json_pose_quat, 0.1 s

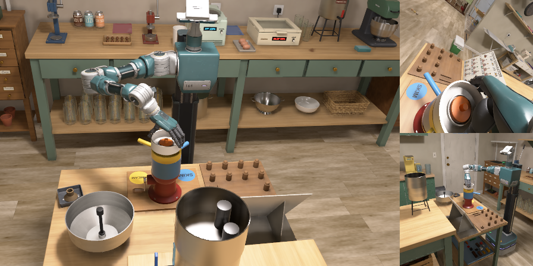R 508 -168 300, 1 0 -100, 35 94 1, 96, tips 16 -27 115, 21 110 121, 4 108 125, -12 105 122, -28 103 103. Base. Camera 1783 -324 1209, -81 18 -56, 17 98 8
{"arm": {"position": [0.508, -0.168, 0.300], "rotation": [0.003, 0.176, 0.984, 0.003], "gripper": 0.096, "thumb": [0.016, -0.027, 0.115], "index": [0.021, 0.110, 0.121], "middle": [0.004, 0.108, 0.125], "ring": [-0.012, 0.105, 0.122], "little": [-0.028, 0.103, 0.103]}, "base": [0.000, 0.000, 0.000]}

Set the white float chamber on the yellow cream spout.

{"arm": {"position": [0.509, -0.167, 0.300], "rotation": [0.003, 0.172, 0.985, -0.001], "thumb": [0.014, -0.023, 0.117], "index": [0.021, 0.103, 0.123], "middle": [0.005, 0.098, 0.126], "ring": [-0.013, 0.104, 0.122]}}
